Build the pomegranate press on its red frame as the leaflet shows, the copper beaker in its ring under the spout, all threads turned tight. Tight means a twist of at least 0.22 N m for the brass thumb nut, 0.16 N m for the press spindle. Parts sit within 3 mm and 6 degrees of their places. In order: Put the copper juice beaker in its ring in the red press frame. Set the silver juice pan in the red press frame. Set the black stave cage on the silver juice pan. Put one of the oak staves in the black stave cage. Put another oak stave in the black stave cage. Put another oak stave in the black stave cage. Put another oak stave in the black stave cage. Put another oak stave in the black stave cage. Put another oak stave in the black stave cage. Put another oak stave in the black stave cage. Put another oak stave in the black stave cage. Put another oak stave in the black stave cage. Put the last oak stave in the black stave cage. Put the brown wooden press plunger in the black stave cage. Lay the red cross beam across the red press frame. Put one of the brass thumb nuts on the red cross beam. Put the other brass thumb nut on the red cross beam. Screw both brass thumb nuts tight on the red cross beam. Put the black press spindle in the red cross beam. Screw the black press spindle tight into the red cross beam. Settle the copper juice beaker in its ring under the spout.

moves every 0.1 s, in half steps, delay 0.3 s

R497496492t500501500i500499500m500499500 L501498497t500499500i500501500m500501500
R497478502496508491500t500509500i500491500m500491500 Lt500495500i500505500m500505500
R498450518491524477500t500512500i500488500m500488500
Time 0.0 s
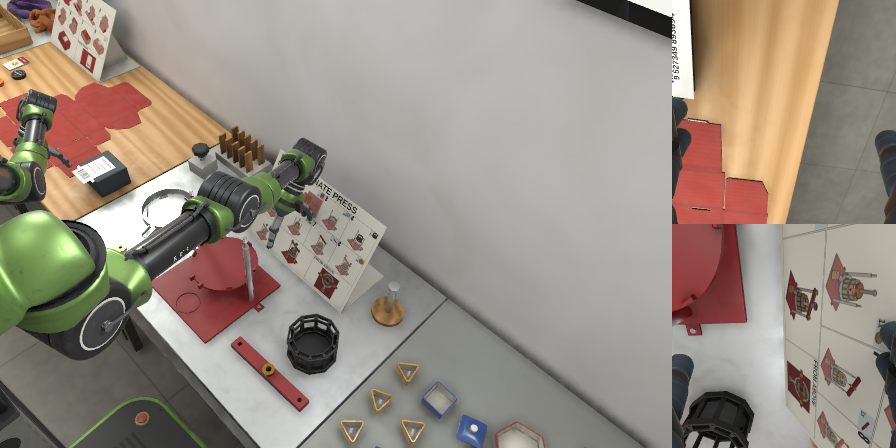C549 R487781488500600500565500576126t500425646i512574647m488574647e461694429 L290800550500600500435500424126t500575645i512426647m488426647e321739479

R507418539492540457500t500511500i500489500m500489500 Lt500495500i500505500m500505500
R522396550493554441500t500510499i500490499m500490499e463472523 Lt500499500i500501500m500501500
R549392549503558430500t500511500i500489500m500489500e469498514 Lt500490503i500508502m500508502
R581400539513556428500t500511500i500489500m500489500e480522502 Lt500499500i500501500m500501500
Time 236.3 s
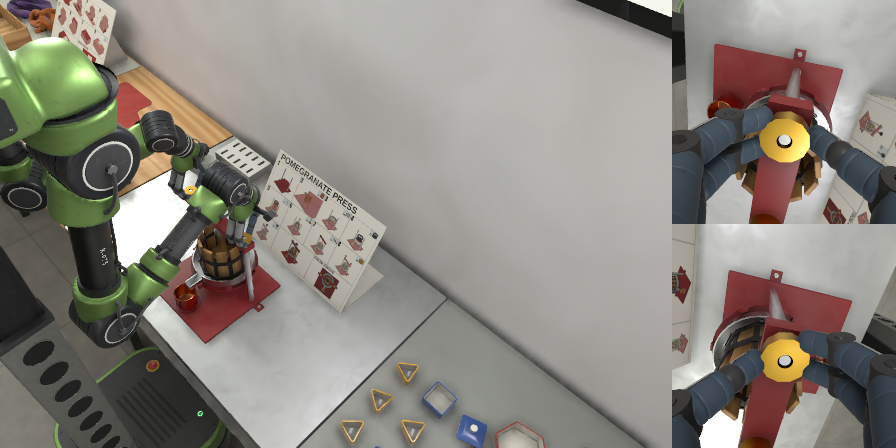C549 R461755458496600492459491409022t500479644i512518645m488519646e405728383 L420756497493600494570510571023t500523644i512484645m488482646e334730470

L497498499499370498500
R494498499t500520493i500487495m500484494 L496498501502362499500t500502501i500498501
L497498502502398499500t500490498i500508498m500508498
L497498499503450501500t500478492i500517494m500518494
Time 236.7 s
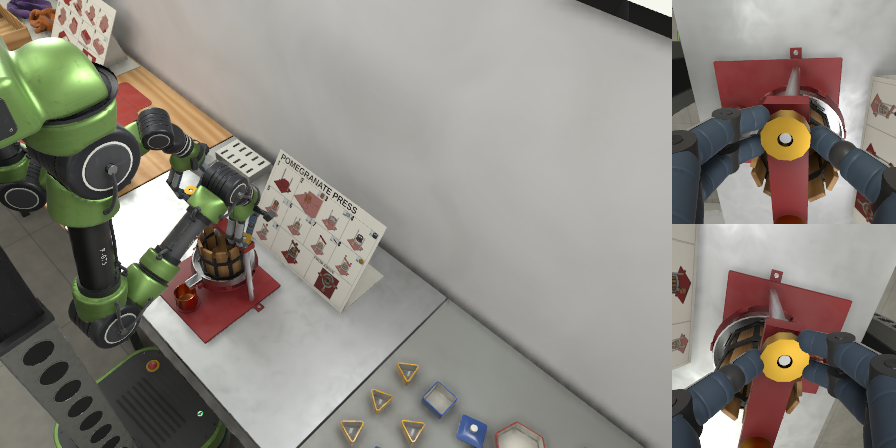C549 R461755458496600492459491409022t500479644i512518645m488519646e405728383 L420756496493600494573509568028t500526644i512481646m488480646e333730470

L497498499500526500500t500470487i500523491m500524491
L499498498500590500500t500473488
Rt500519493i500488495m500485494 L501498497500630500500t500473488i500521491m500522491
Rt500514496i500491497m500488496 L499498496502638499500t500479492i500516494m500517494
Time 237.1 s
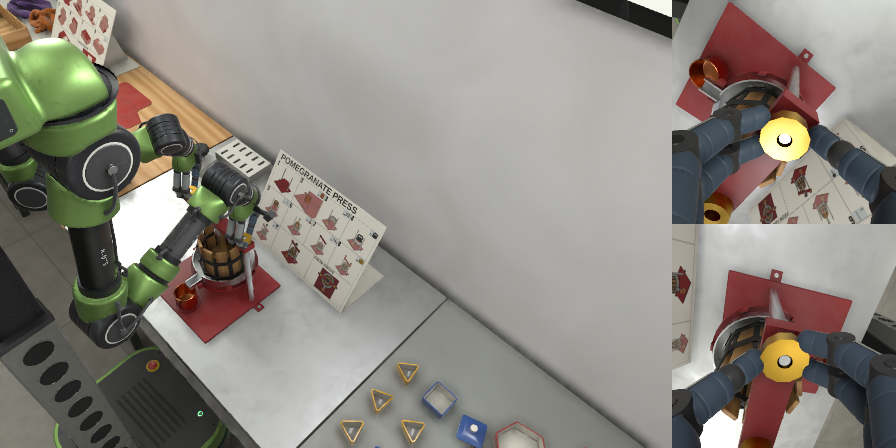C549 R461755458496600492459491409022t500479644i512518645m488519646e405728383 L421756497498600492519509598025t500524644i512483645m488482645e338730471

R494498499500504500500t500505499i500497499m500496499 L501498497501602497500t500493498i500505498m500506498
R493498497500500500500t500499500i500501500m500501500 L499496496501554497500t500501500i500499500m500499500
R493498497500480500500t500498500i500502500m500502500 L499498496501498497500t500502500i500498500m500498500
R494500499500456500500t500497500i500503500m500503500 L499498498499460498500t500503500i500497500m500497500
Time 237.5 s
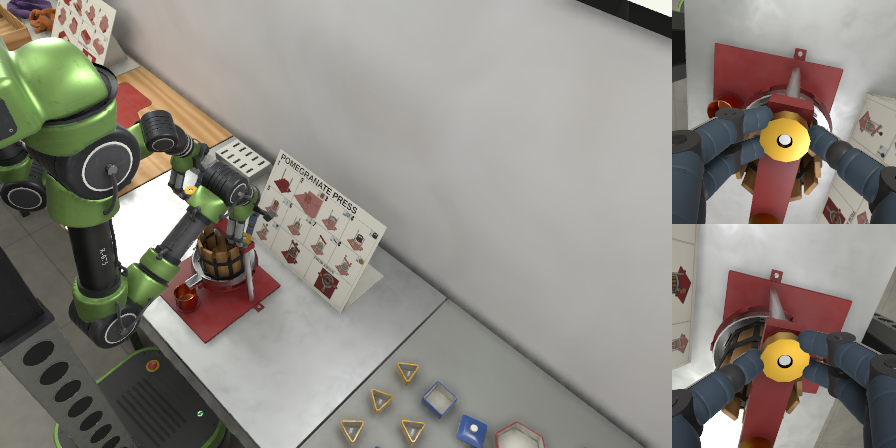C549 R461755458496600492459491409023t500479644i512518646m488519646e405728383 L420756497493600494569509571023t500523644i512484645m488483645e334730470

R494500499500438500500t500498500i500503500m500504500 L499498498500438500500
R497500499500432500500t500499501i500501501m500497501 L498498501500432500500t500503502i500498501m500502501
R497498499500450500500t500499501i500501501m500496501 L497498499502450499500i500498501
R500498500500472500500i500501501 L497500499502472499500
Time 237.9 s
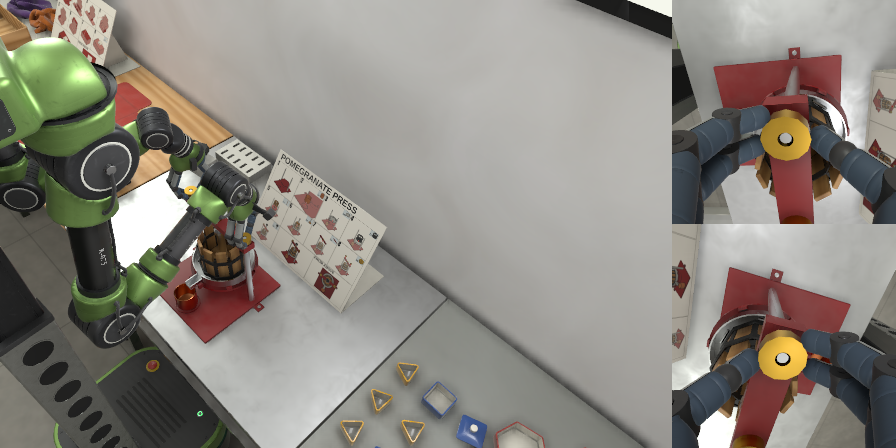C549 R461755458497600492467491406029t500475645i512521646m488521646e404728384 L421756497493600495579508560028t500526644i512481646m488480646e332730470

R497498499500488500500t500499500i500501500m500495500 L499500498500488500500t500496499i500503499m500503499
Rm500497500 Lt500483495i500513496m500512496
Rt500512496i500491497m500491496 L497498499t500472489i500521492m500520492
Rt500524491i500481494m500483493 Lt500472487i500522490m500522490
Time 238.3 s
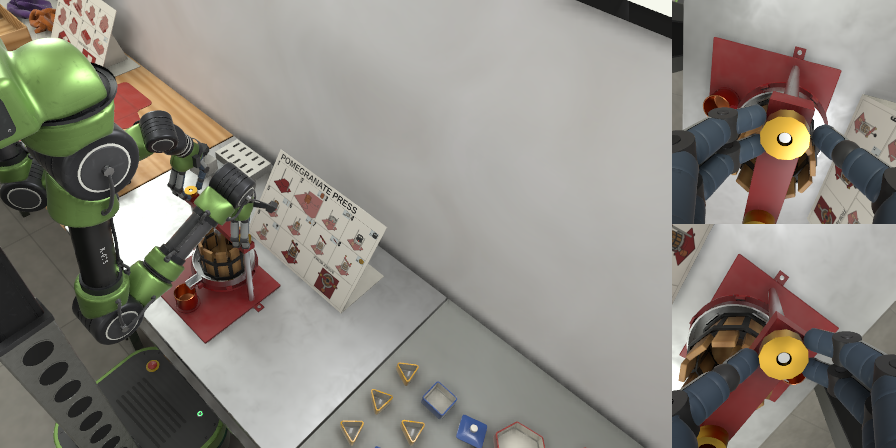C549 R461755458499600491497491400030t500473646i512523647m488519647e405729386 L421756497495600493557508582032t500529646i512479647m488481647e334730470

Rt500531485i500475490m500476488 Lt500476490i500520492m500519492
Rt500525489i500480493m500479491 Li500521492m500520492
Rt500527487i500478491m500477489
Rt500526488 Lt500473488i500523490m500522490
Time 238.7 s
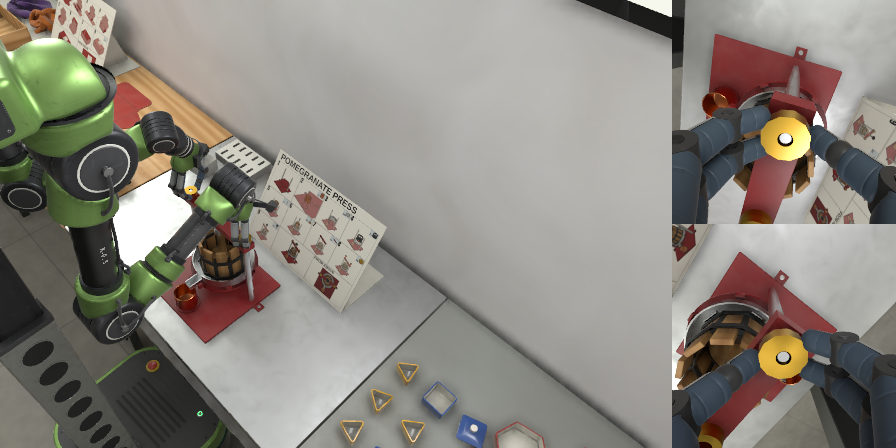C549 R460755458499600491499491400024t500477644i512520646m488517646e406729386 L421756497495600493555509583023t500523644i512482646m488484646e335730470

R499496498500514500500 L497496499502514499500i500524490m500523490
R501496497500538500500 L499496498502536499500
R501498497502560499500 L499496498500558500500
R502498499501572497500 L499496498500570500500
R503498498501564497500 L499496498502562499500
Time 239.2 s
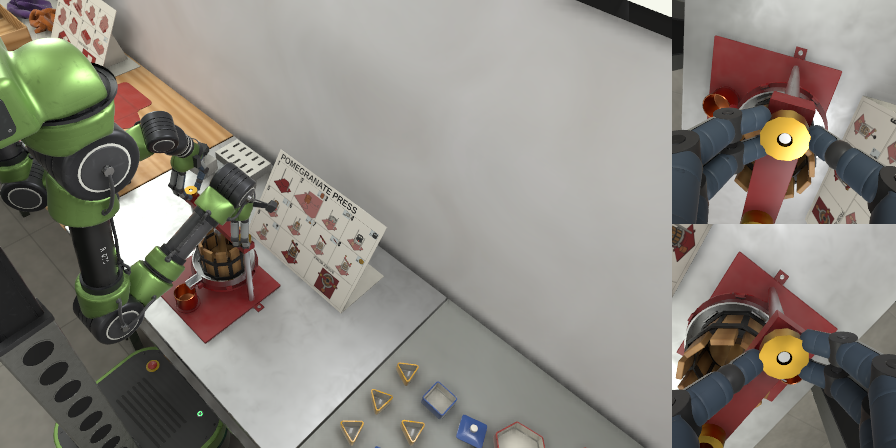C549 R460755458499600491496491400022t500478644i512519646m488516646e405729386 L421756497495600493558509581022t500523644i512483646m488484646e335730470

Ri500477490m500482492
R504496495500522500500 L499496498502518499500
hold
hold
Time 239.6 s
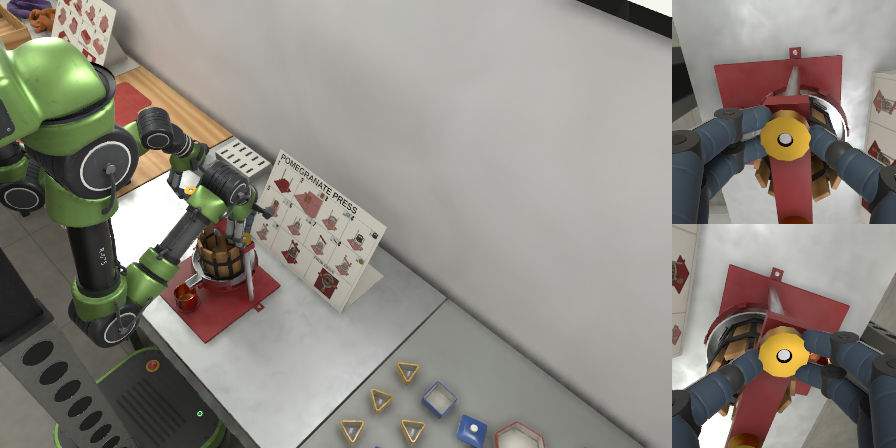C549 R460755458496600492463491407022t500478644i512520646m488514645e405728384 L421756497492600496583509556022t500523644i512483646m488484646e332730470

hold
Lt500479492i500518493m500517493
L499496498500502500500t500493498i500506498m500506498
Lt500501500i500499500m500499500
L499498498500494500500t500502500i500498500m500498500
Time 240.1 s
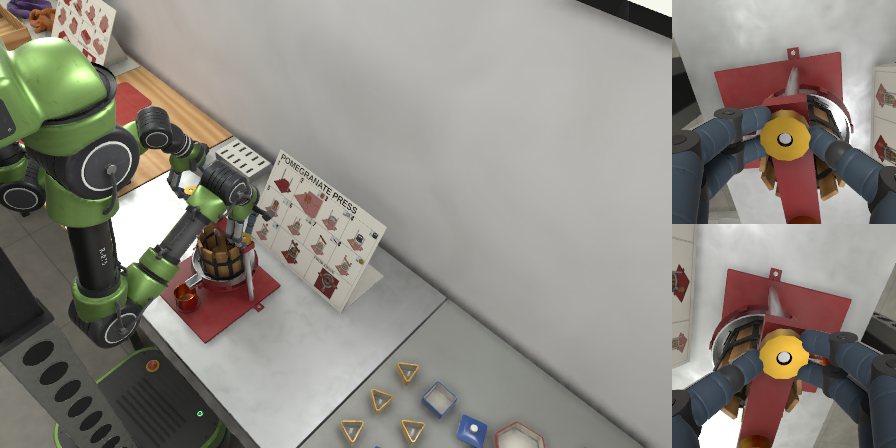C549 R460755458496600492458491410022t500478644i512519646m488515646e405728383 L421756497492600496585509552022t500523644i512483646m488484646e332730470

L499498498500454500500t500503500i500497500m500497500
L497500499500406500500
L497500499500370500500m500498500
L497500499502362499500t500502501m500499500
L499498498502398499500t500490498i500509498m500509498
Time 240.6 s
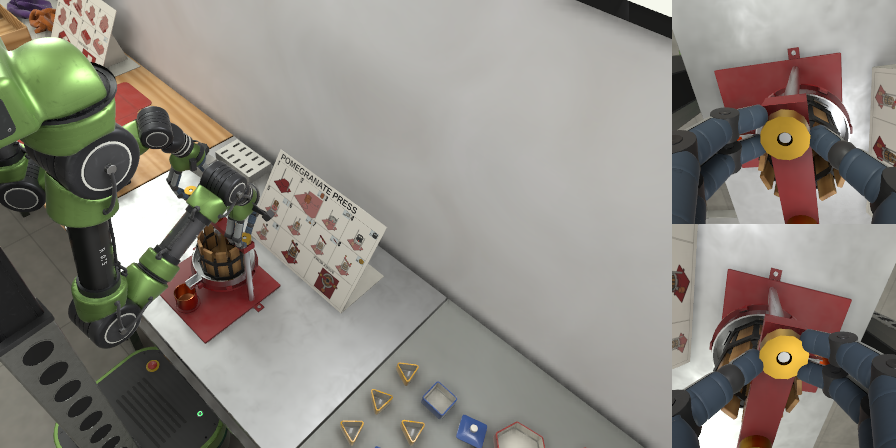C549 R460755458496600492458491410022t500478644i512519646m488515645e405728383 L421756497492600495582509557028t500526644i512480646m488481646e332730470

L499498498502450499500t500478493i500518494m500518494
L501498497500526500500t500470487i500524490m500525490
L501498497500588500500t500476490i500518492m500520491
L501498497500630500500t500479491i500517493m500519492
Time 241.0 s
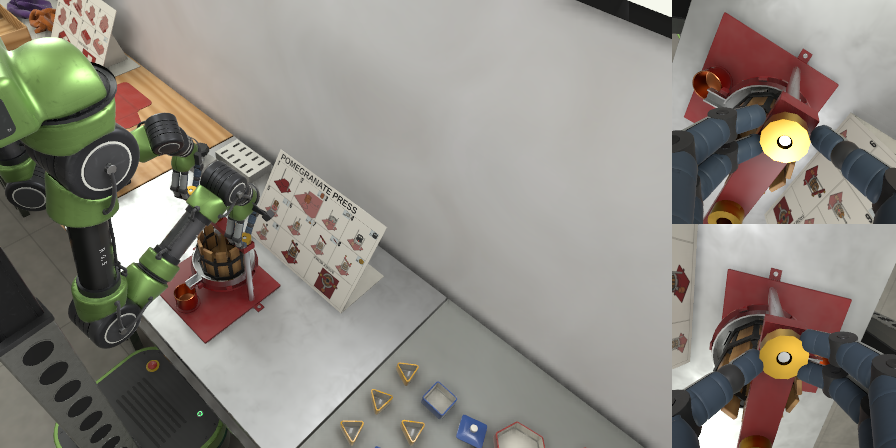C549 R460755458496600492458491410022t500478644i512519646m488515646e405728383 L420756497498600491525509596030t500527644i512480646m488480646e338730471

L499498496502638499500t500485495i500511496m500513495
L501498494502604499500t500495499i500504499m500505499
L499498496501556497500t500501500i500499500m500499500
L499498498501500497500t500502500i500499500m500497500
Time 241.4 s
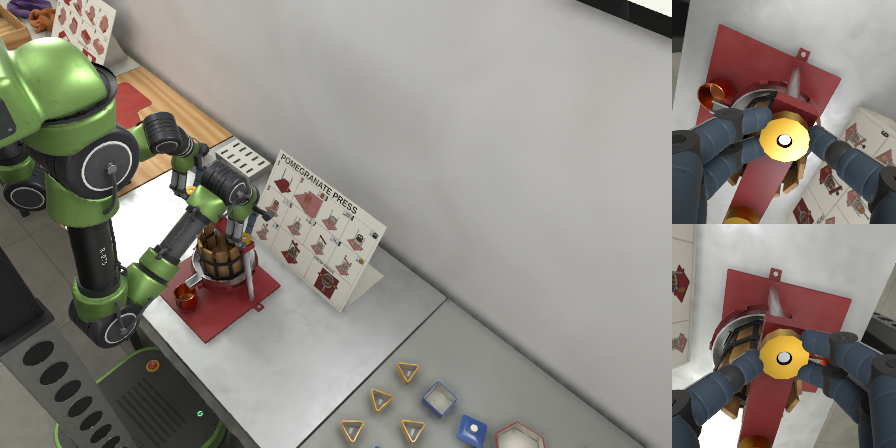C549 R460755458496600492458491410022t500478644i512519646m488515646e405728383 L420756497495600492554509584022t500523643i512484645m488483646e335730470

L497498499499460498500t500502500i500498500m500496500
L497498499500438500500t500502500
L497498499500434500500t500500501i500501500m500502500
L499498498500450500500t500493499i500507498m500507498
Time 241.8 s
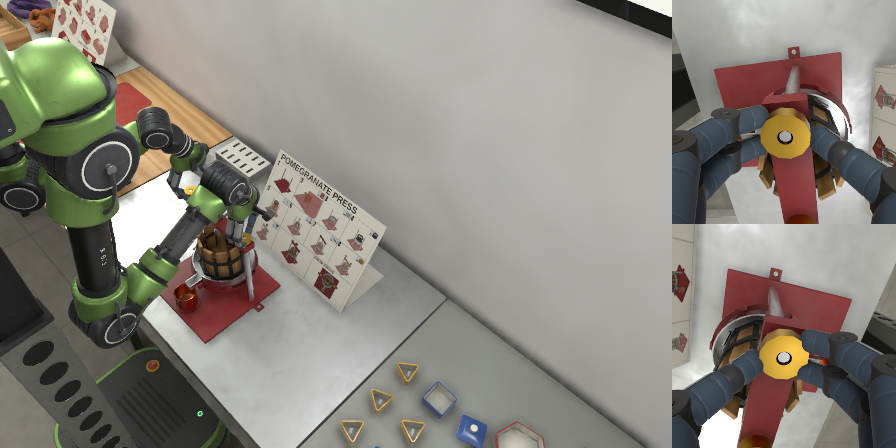C549 R460755458496600492458491410022t500478644i512519646m488515646e405728383 L421756496493600496583509555027t500525644i512481646m488481646e332730470

Lt500487497i500511497m500512497
L499498498500488500500t500487496
Lt500486495i500512496m500511496
Lt500483494i500514495m500513495
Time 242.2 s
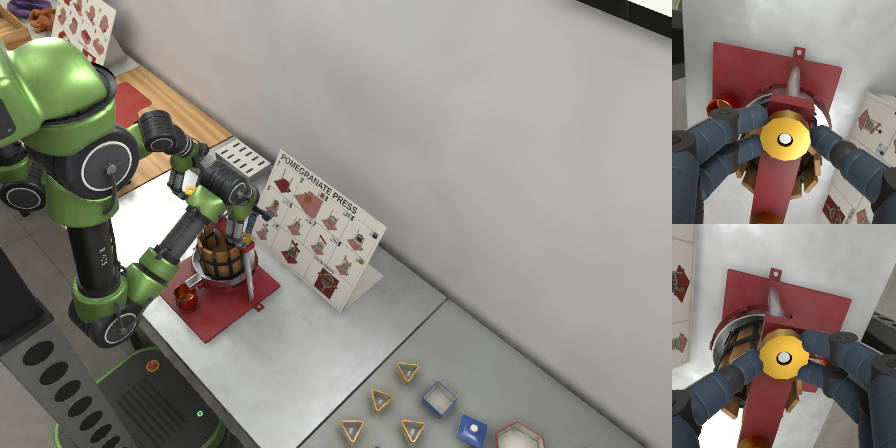C549 R460755458496600492458491410022t500478644i512519646m488515646e405728383 L420756497495600493560509580028t500526644i512481646m488481646e334730470

L499498498t500481493i500516494m500515494
Ri500476489 Lt500478491i500518493m500517493
Lt500475489i500521491m500519492
Lt500474488m500520491
Lt500473488i500523490m500522491
hold
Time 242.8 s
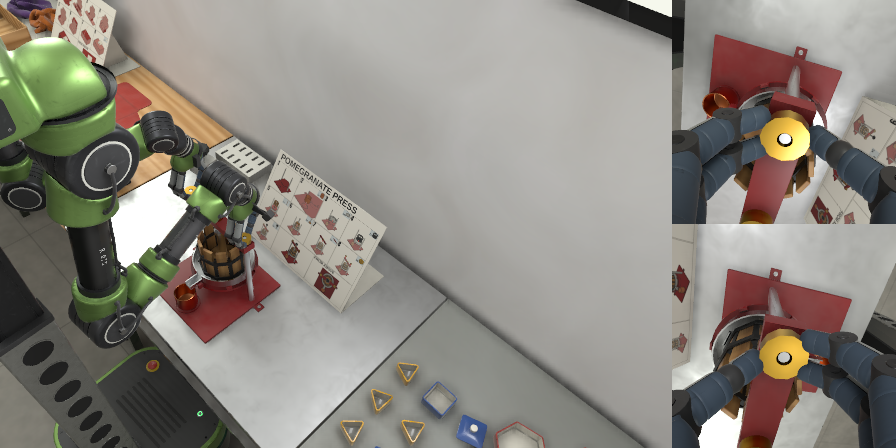C549 R460755458496600492458491410022t500478644i512519646m488515646e405728383 L421756497495600493556509582023t500523643i512482646m488483645e335730470

hold
L502496499
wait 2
L502496499502524499500
L502496499502548499500
L503496498502566499500
L503496498502568499500
L502498499502552499500
Lt500475489i500526489
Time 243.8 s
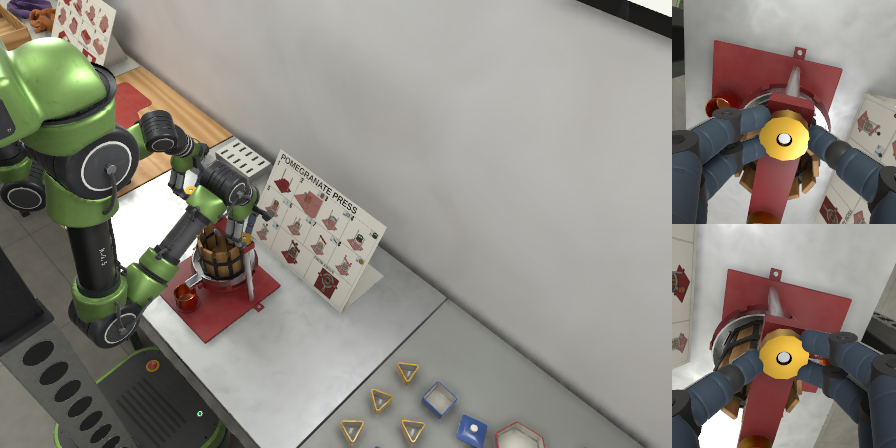C549 R460755458496600492458491410022t500478644i512519646m488515646e405728383 L421756497494600493564509576022t500522643i512482646m488483646e334730470

hold
hold
hold
Rt500520492i500482492m500485494 L498498501500504500500t500481493i500521492m500516494
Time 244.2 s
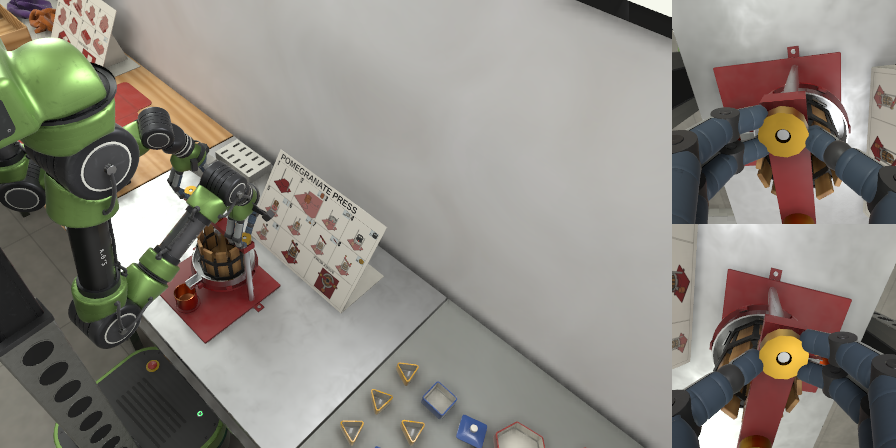C549 R460755458496600492458491410022t500478644i512519646m488515646e405728383 L421756496493600496584508554022t500521643i512481646m488484645e333730470

Rt500507498i500494498m500495498 Lt500493498i500507498m500506498
Rt500499500i500501500m500501500 Lt500501500i500499500m500499500
Rt500498500i500502500m500502500 Lt500502500i500498500m500498500
R501496497t500497500i500503500m500503500 L497496502t500503500i500498500m500497500
R499490498t500497500i500504500m500504500 L497490502t500504500i500497500m500496500
R499470498t500492501i500509500m500514500 L497470502t500509501i500491499m500488500
R504448495499500498500t500492501m500515500 L497448507500496500500t500506502i500494500m500489500
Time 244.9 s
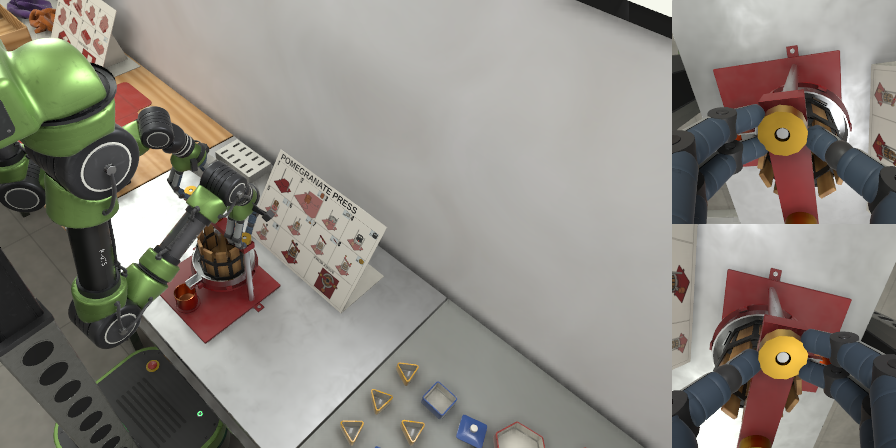C549 R461755458495600492458491410026t500476644i512521646m488517646e405728383 L421756496493600496585508552026t500523643i512478647m488482646e333730470

R527444479490494500500t500495501m500511500 L493442536499472496500t500513502i500488500m500483500
R555454460478488500500t500499501m500504501 L487450572497448492500t500514501i500486500m500484500
R578480444472488502500 L481478613496432491500t500511500i500488500m500489500
R586502438470490502500m500499500 L476506638496428491500m500494500
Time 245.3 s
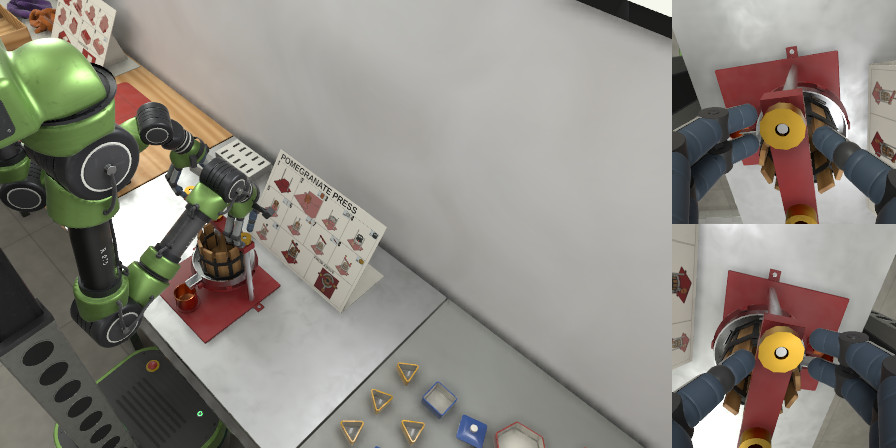C549 R461751458496600492458491410041t500469645i512528646m488527646e406728385 L421752497493600496585508552041t500530644i512472646m488473646e334730470

R583518440472494502500i500500501m500499500 L474530649499432491500
R572520446474496501500 L472542653500436493500
R546514461 L471550651500440493500
L471554649500442493500
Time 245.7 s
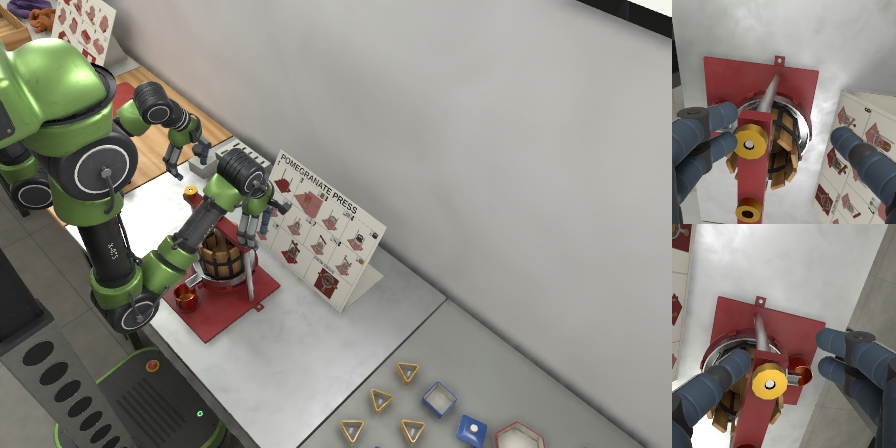C549 R472747450496598479463479409046t500468646i512530646m488531647e412730394 L419747512499600492564506577066t500543645i512459647m488459646e338730472

L471558649502444492500
L471560649503444493500
L471564649502444492500
L472564646500444493500
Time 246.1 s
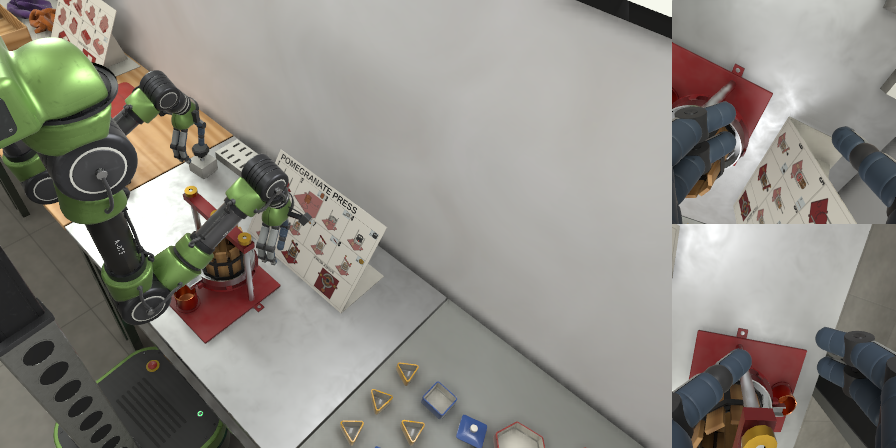C549 R481749443496595468465469412046t500468646i512530647m488531647e416730398 L415754538506599492533506594068t500543645i512458647m488458646e341729477

L471568641500446493500
L472570636500446493500
L475572622502448492500
L478572605500448490500
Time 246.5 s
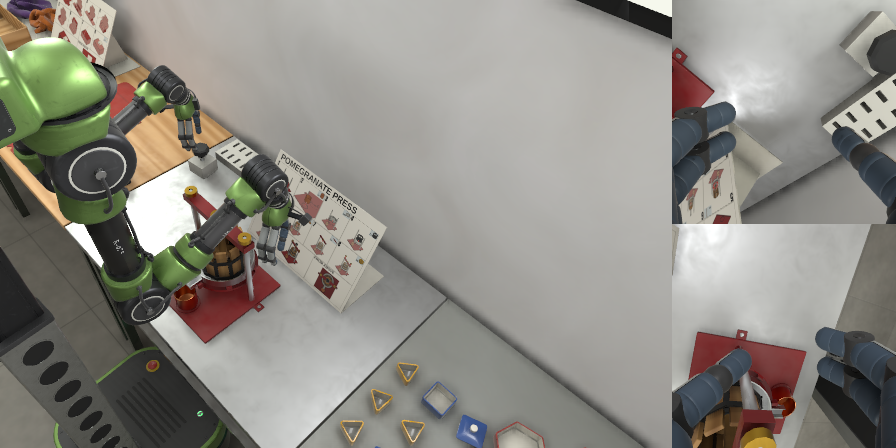C549 R481749443496595468465469412045t500468646i512530647m488531647e416730398 L411764562513599494502506600068t500543645i512458647m488458646e346728485

L480572584500452490500
L486572563500456493500
L490568541499468496500
L495560521501478497500
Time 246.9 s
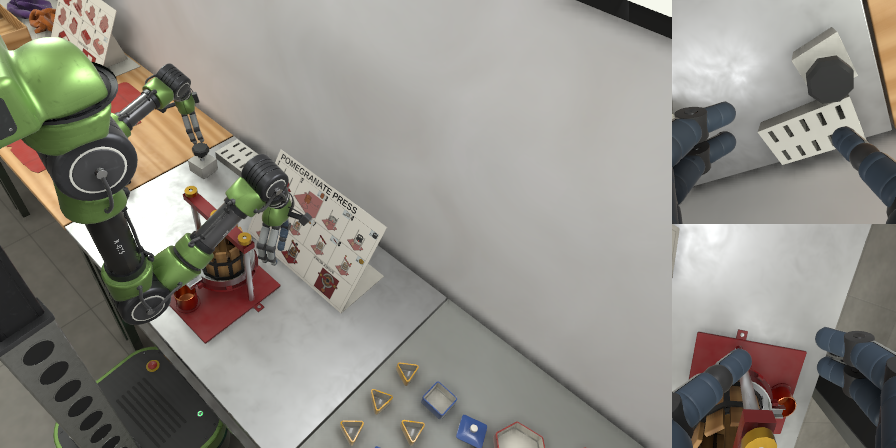C549 R481749443496595468465469412045t500468646i512530647m488531647e416730398 L406776584519598498472507596068t500543645i512458647m488458646e351724497

L497542507
hold
hold
hold
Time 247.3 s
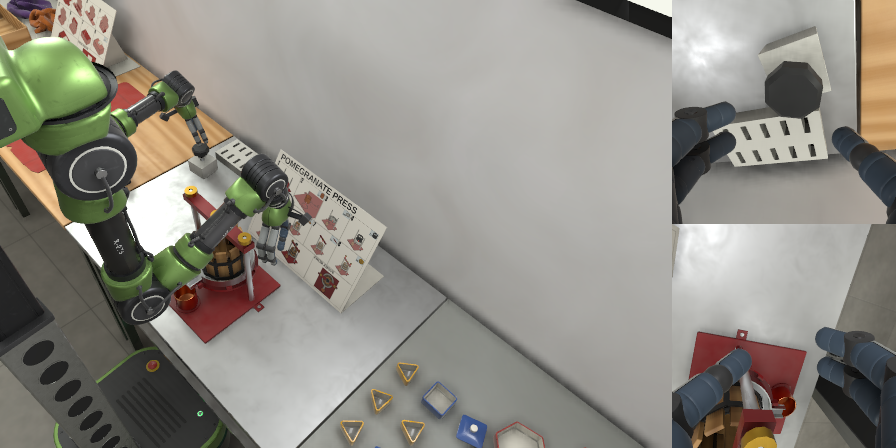C549 R481749443496595468465469412045t500468646i512530647m488531647e416730398 L404788593522597501453509588068t500543645i512458647m488458646e354721504

hold
hold
R500500500
R503500501
R504500502
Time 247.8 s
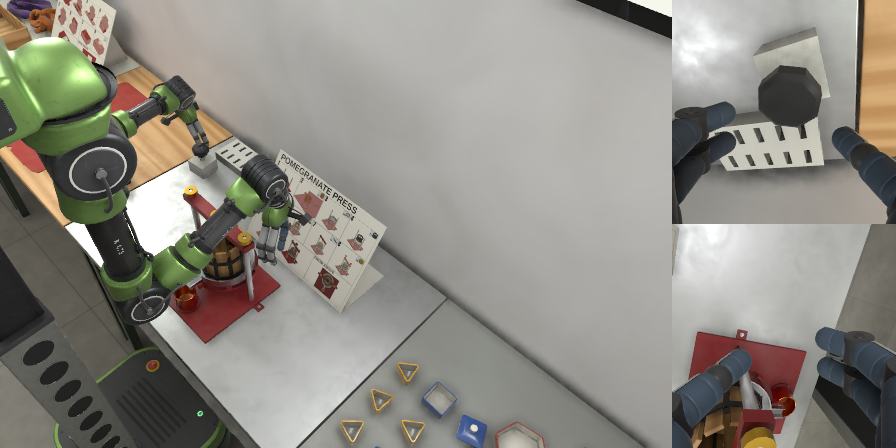C549 R481749443496595468465469412045t500468646i512530647m488531647e416730398 L404791593523597503451509587068t500543645i512458647m488458646e354721504

hold
hold
hold
L499502498
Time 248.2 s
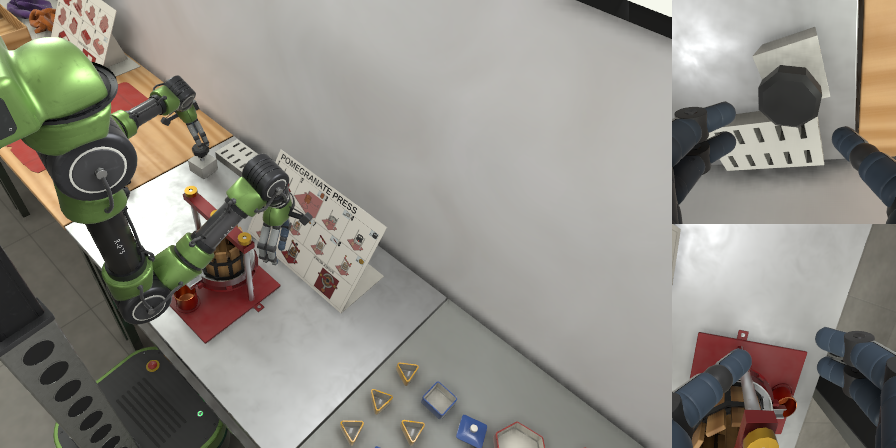C549 R482750443496595468465469412045t500468646i512530647m488531647e416730398 L404791593523597503451509587068t500543645i512458647m488458646e354721504

L496520498499498498500
L494538499499496498500
L494548499
L497546499500496500500
L497538499
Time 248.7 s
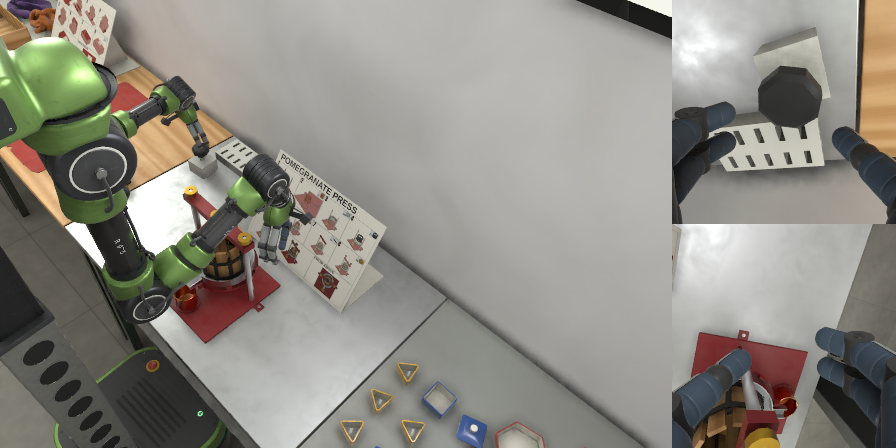C549 R482750443496595468465469412045t500468646i512530647m488531647e417730398 L404792593523597503451509587068t500543645i512458647m488458646e354721504

L499530498
L499520498
Lt500496500i500504500m500504500
Lt500495500i500505500m500505500
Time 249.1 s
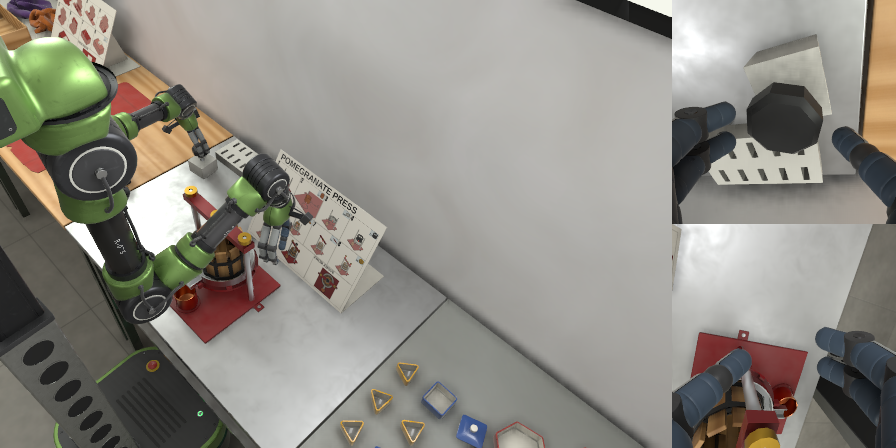C549 R482750443496595468465469412045t500468646i512530647m488531647e417730398 L404800593523597502449510586068t500543645i512458647m488458646e356720506

Lt500495500m500505500
Lt500495500i500505500m500505500
Lt500495500i500505500m500505500
Lt500495500i500505500m500505500
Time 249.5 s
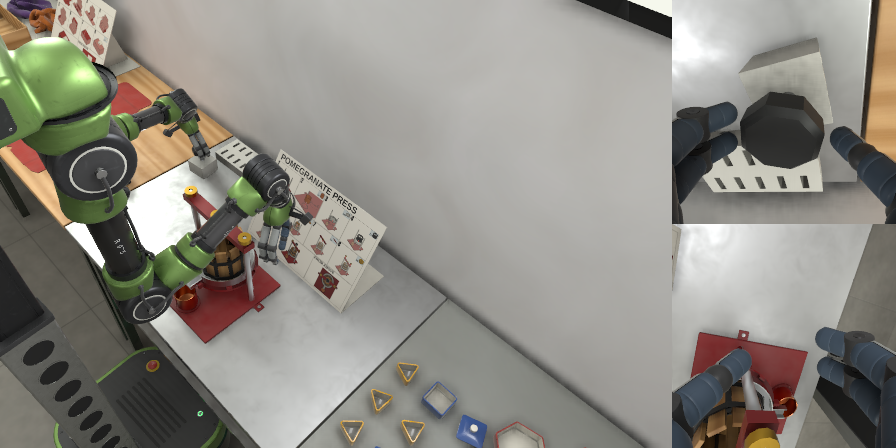C549 R482750443496595468465469412045t500468646i512530647m488531647e417730398 L404802593523597503449510586063t500541645i512461647m488461647e356719507

Lt500495500i500505500m500505500
Lt500495499i500504499
L499498498500502500500t500482496i500514497m500513497
Lt500471490i500523494m500522494
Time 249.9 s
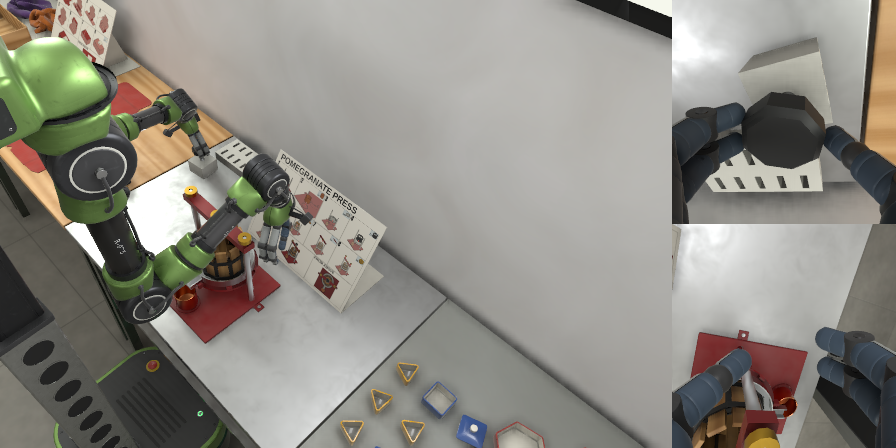C549 R482750443496595468465469412045t500468646i512530647m488531647e417730398 L404802593523597503449510586053t500536645i512466647m488466647e356719507

L499494498500500500500t500468489i500525493m500525493
L499474498t500468489i500527493m500526493
L498446497
L500414490500504500500
L505388479500508500500
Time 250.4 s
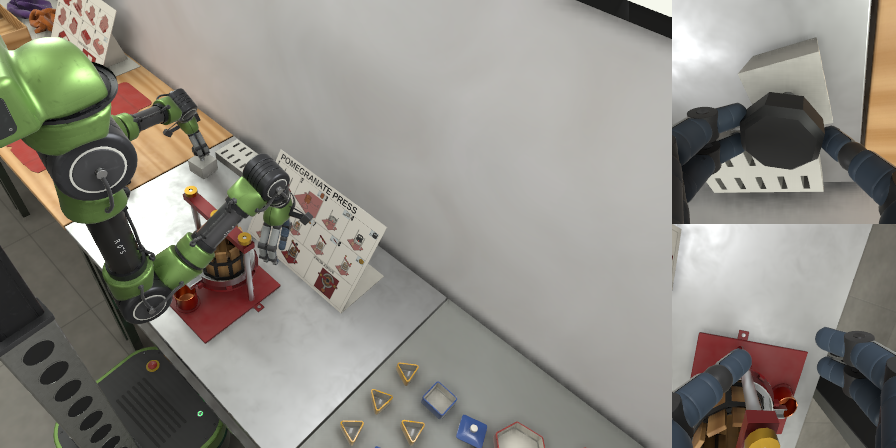C549 R482750443496595468465469412045t500468646i512530647m488531647e417730398 L404802593523597502450510586049t500533644i512466646m488467646e356719507

L516378453500518500500
L525380424501526502500
L533390397501530502500
L540398382502530499500
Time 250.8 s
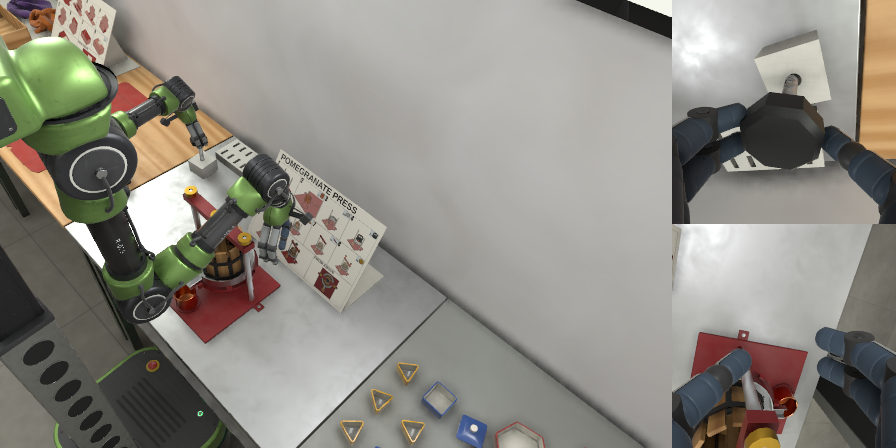C549 R482750443496595468465469412045t500468646i512530647m488531647e417730398 L404788592523597502451509587049t500533644i512467646m488467646e354721503

L542408374502530499500
L543414368499528498500
L542418367499528498500
L542420367499528498500
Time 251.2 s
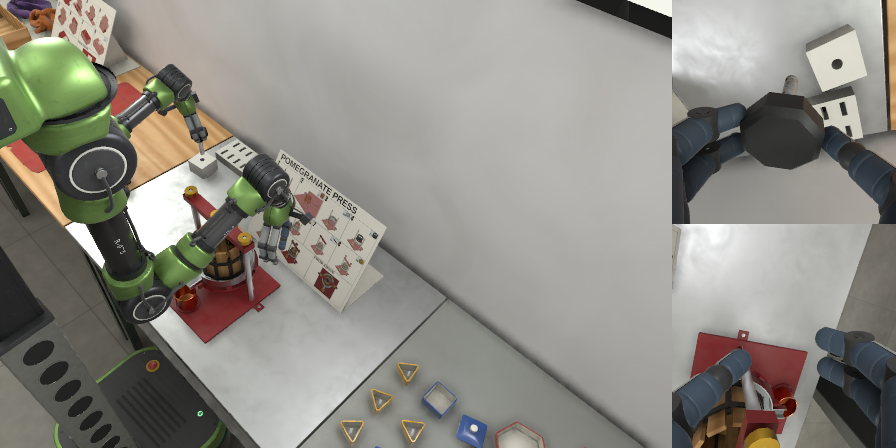C549 R482750443496595468465469412045t500468646i512530647m488531647e417730398 L410770575523597500466508594049t500533644i512467646m488467646e351725493

L543422366499528498500
L543422366499526498500
L542424364499526498500
L541426362499526498500
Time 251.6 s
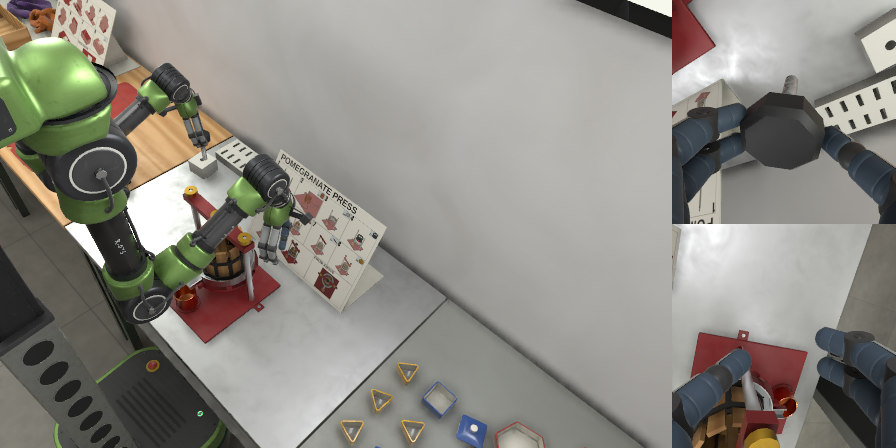C549 R482750443496595468465469412045t500468646i512530647m488531647e417730398 L417757554523597497482508598049t500533644i512467646m488467646e347728484

L543426361501528497500
L543428361501528497500
L543428361499528496500
L543430361498528497500
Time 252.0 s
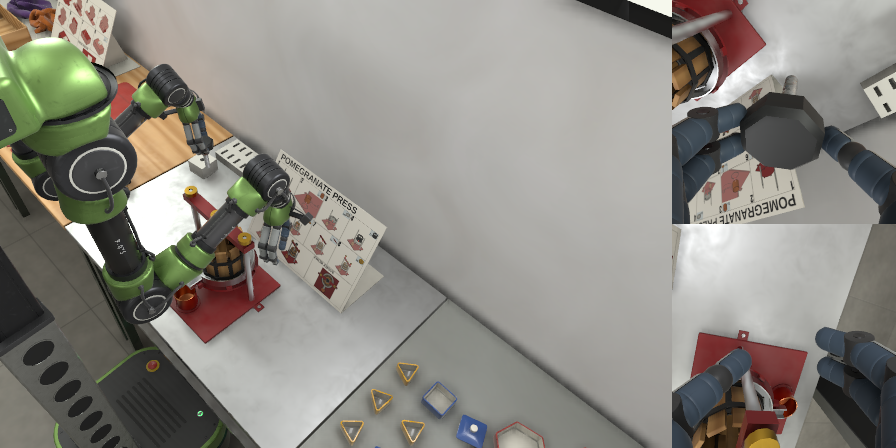C549 R482750443496595468465469412045t500468646i512530647m488531647e417730398 L425744531523597494496507600049t500533644i512467646m488467646e347729479

L541434362498528497500
L539440363499528498500
L535450371499528498500
L532458381498526501500
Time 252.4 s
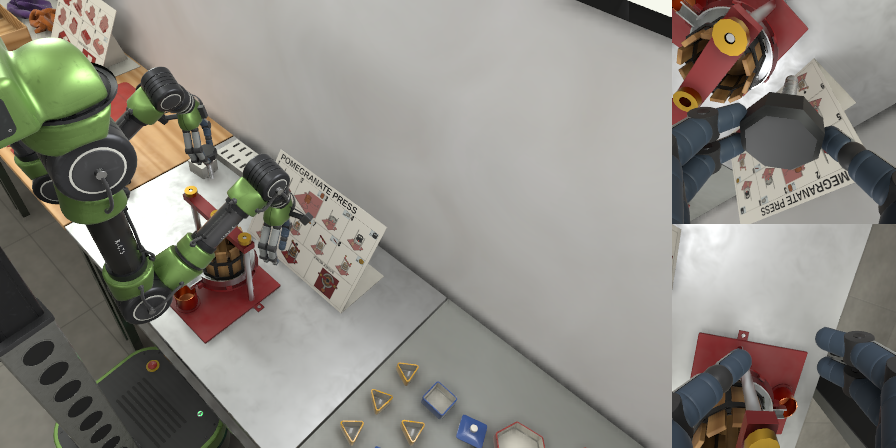C549 R482750443496595468465469412045t500468646i512530647m488531647e417730398 L432732509523597490512507599049t500533644i512467646m488467646e349728476

L527480394497526507500
L522500409497524509500
L514526439496518508500
L506538469498510504500
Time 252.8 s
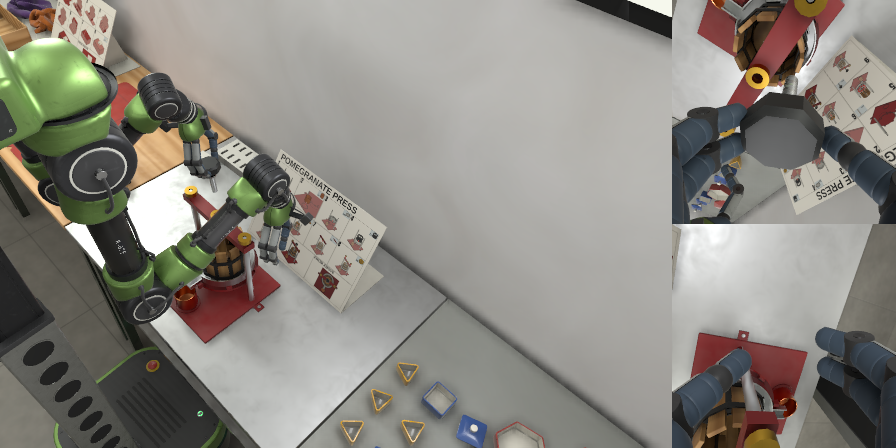C549 R482750443496595468465469412045t500468646i512530647m488531647e417730398 L438724488522597487528507596049t500533644i512467646m488467646e356727472

L499534491
hold
hold
L497500499
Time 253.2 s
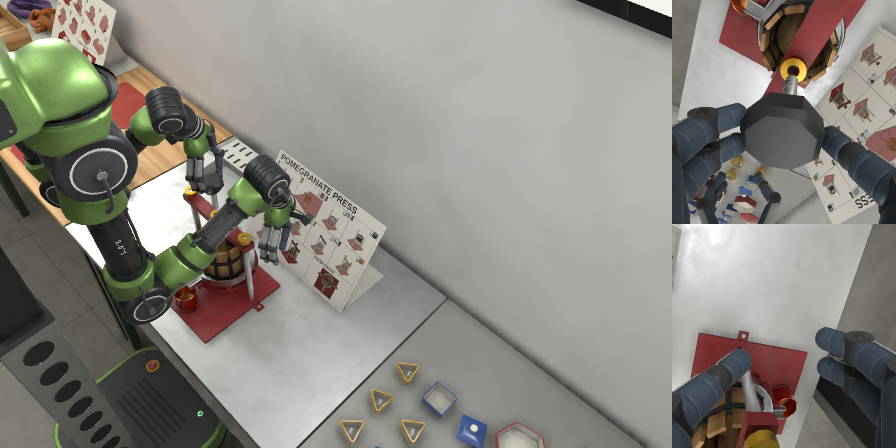C549 R482750443496595468465469412045t500468646i512530647m488531647e417730398 L441728478516597484536509593049t500533644i512467646m488467646e359726470

hold
hold
hold
hold
L496500501
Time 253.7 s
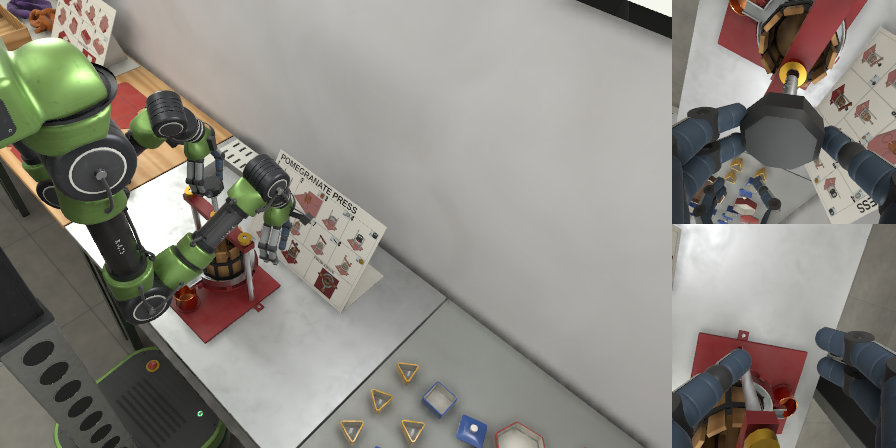C549 R482750443496595468465469412045t500468646i512530647m488531647e417730398 L441730478516597484537510593049t500533644i512467646m488467646e357727470

hold
hold
hold
L497508499501500502500
L497518499
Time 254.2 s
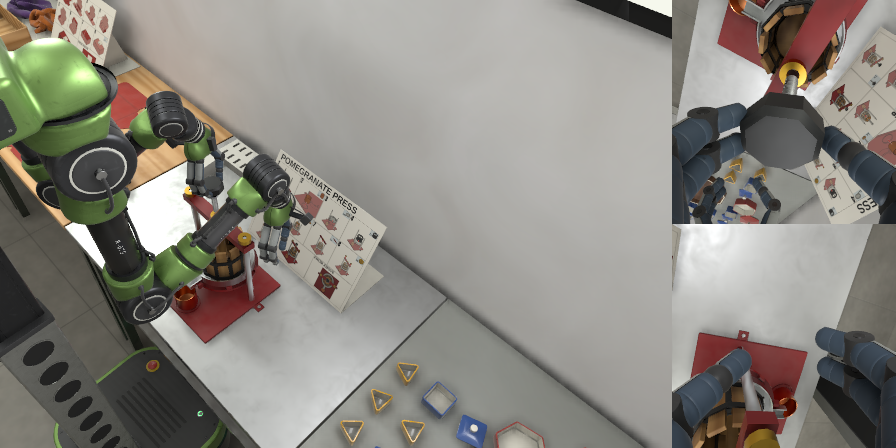C549 R482750443496595468465469412045t500468646i512530647m488531647e417730398 L441730478516597484537509593049t500533644i512467646m488467646e357727470

L497528499
L497532499
L497530499
L497528499
L497518499500500500500
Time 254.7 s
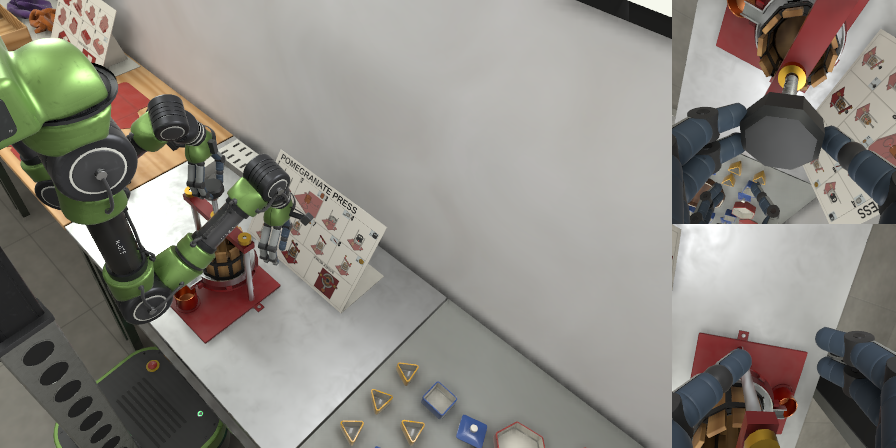C549 R482750443496595468465469412045t500468646i512530647m488531647e417730398 L441733478515598484536509593049t500533644i512467646m488467646e356727470

hold
hold
hold
L497500499500548500500
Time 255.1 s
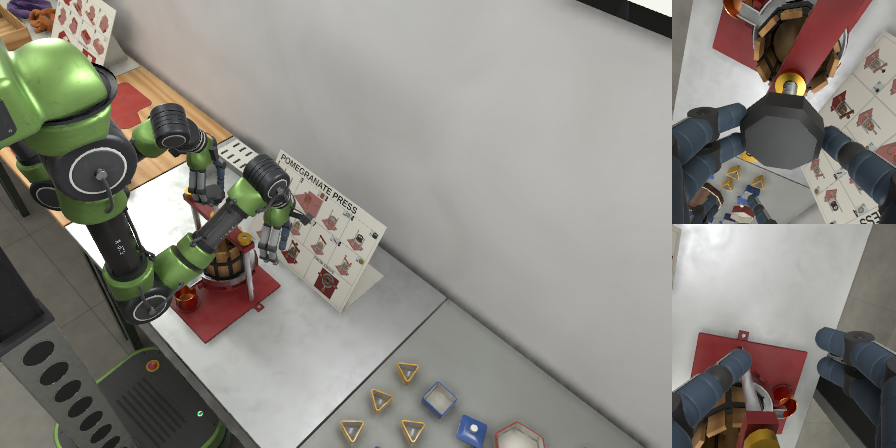C549 R482750443496595468465469412045t500468646i512530647m488531647e417730398 L441738478515598484536509593049t500533644i512467647m488467646e353728470

L500498500500596500500
L500500500500634500500
L502500499500638500500t500476493i500521495m500520495
L500500500501602497500t500492499i500507499m500507499
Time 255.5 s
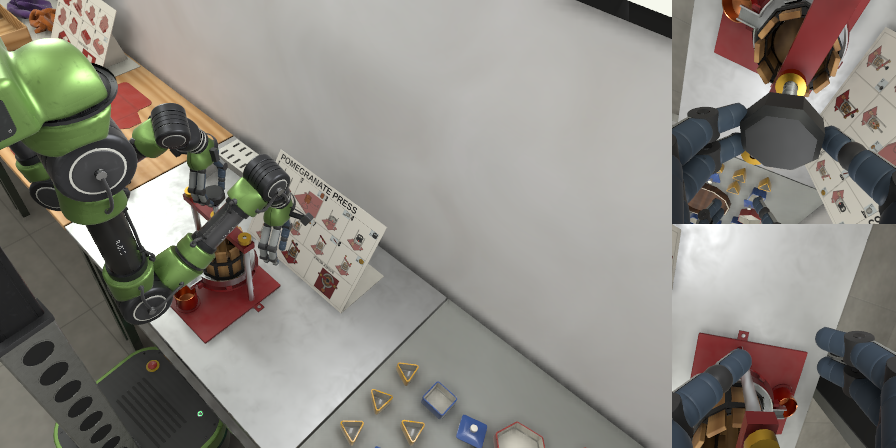C549 R482750443496595468465469412045t500468646i512530647m488531647e417730398 L441738478513598482547510588049t500533644i512467647m488467646e353728470

L497498499499558498500t500501500i500499500m500499500
L497498499t500502500i500498500m500498500
L497498499500500500500t500503500i500497500m500497500
L497498499509464503500t500503500i500496500m500496500
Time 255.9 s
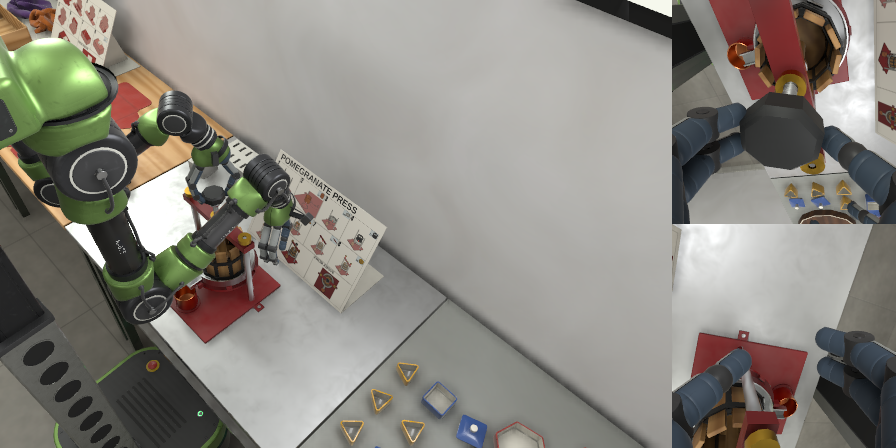C549 R482750443496595468465469412045t500468646i512530647m488531647e417730398 L441738478498598479592510538050t500533645i512466647m488466647e353728472

L496498498520424511500t500503500
L496496498526396516500
L499496491527390518500
L510494469526420509500t500502501
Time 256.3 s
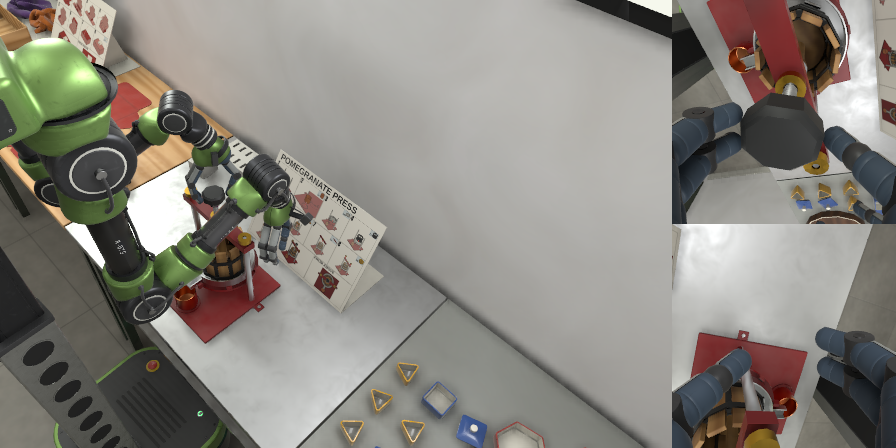C549 R482750443496595468465469412045t500468646i512530647m488531647e417730398 L441738478498598481590510542057t500537645i512463647m488463647e353728473

L519496443523456499500
L515496427518484495500
L497500422
L472500427503500498500t500496500
